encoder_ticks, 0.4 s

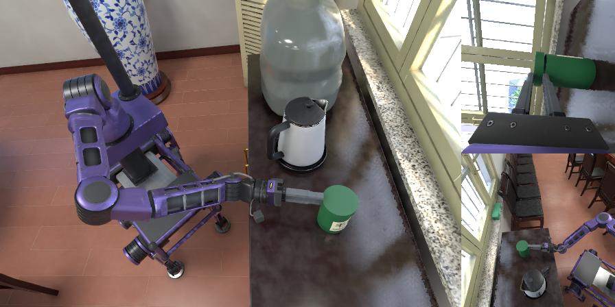R joints 30 94 64 99 141 44 38, 678 274 125, 82 57 0, 1 -1 -100, 19. Torso joints 78. Camera 828 -73 835, -50 33 -80, 68 72 -13
2391,3115,2772,3174,3657,2545,2476,19,78

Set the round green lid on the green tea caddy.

2386,3121,2771,3162,3649,2543,2481,0,78
